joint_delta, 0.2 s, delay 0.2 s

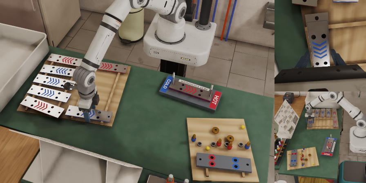R joints 19 48 83 0 49 65, 656 -201 29, 0 0 -100, -99 -11 0, 66. Torso joints 536. Base. Camera 1456 284 1156, -64 -22 -74, -32 95 0

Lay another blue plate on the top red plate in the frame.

R500499499500501500474 B500500500
